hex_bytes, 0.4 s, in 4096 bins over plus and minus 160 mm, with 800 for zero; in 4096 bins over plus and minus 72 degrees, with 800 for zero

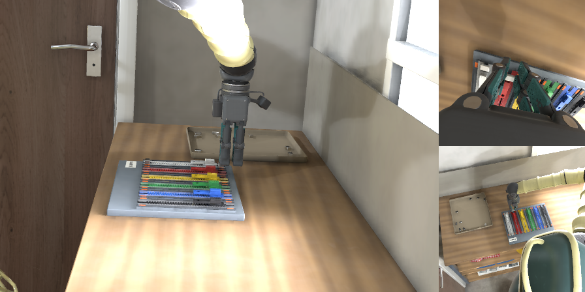R 56 448 1612, 1 100 1, 6 0 -100, 19. Base. Camera 509, 2 26 97, 100 -6 0

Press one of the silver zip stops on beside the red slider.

7F3802873800800800FEE800800800
